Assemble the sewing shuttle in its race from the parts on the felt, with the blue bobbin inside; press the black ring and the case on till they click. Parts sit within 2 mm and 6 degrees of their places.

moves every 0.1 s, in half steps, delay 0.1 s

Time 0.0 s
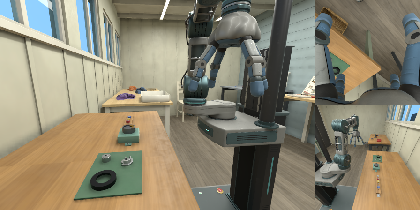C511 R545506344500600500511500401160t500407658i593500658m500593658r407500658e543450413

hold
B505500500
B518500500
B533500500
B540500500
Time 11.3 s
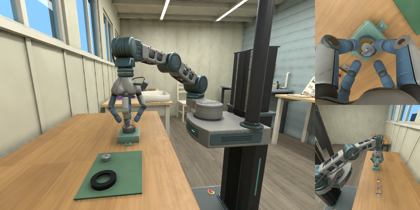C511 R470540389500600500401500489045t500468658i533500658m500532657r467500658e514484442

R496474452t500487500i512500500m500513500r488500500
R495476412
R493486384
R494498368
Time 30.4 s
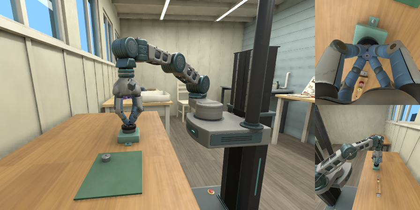C511 R471541388500600500408500540015t500482657i517500656m500517657r482500657e520486441

R500508500
hold
hold
Rt500503499i496499498m500496499r505499498
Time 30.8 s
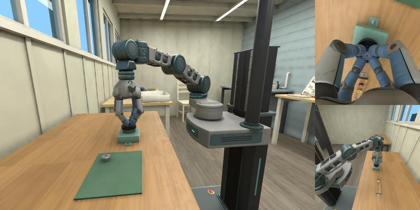C511 R471543388500600500408500540015t500482657i517500656m500517657r482500657e520487441

Rt500499500i499500500m500499500r499500500
Rt500498500i502500500m500502500r498500500
Rt500496500i504500500m500504500r496500500
Rt500496500
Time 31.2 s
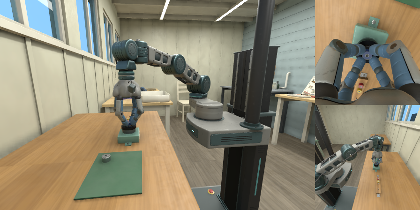C511 R471543389500600500408500540020t500480657i519500657m500519657r480500657e520487441

Ri504500500m500504500r497500500
Ri503500500m500503500r497500500
Rt500499500i503500500m500503500
R500498500
R500496500
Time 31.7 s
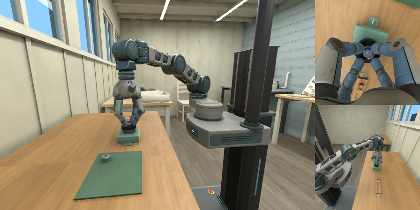C511 R471543388500600500408500540028t500477657i524500657m500524657r476500657e520487441

R500492500t500499500m500501500
R500486500
R497478490t500497501i503500501m500503501r497500501
R494470474m500503500
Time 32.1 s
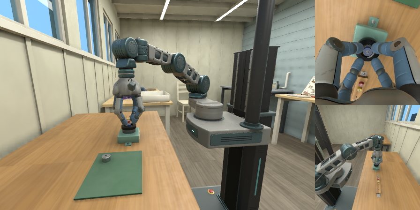C511 R471540388500600500408500540030t500475657i524500657m500525657r476500657e519484441

R486472445
R479484413t500499500r499500500e442476444
R476500392
R473514382
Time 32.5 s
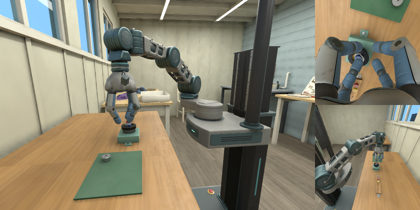C511 R467536372500600500409500540035t500473658i526500658m500527657r473500658e509479430

R477526387
R478540397
R484550421
R490550453
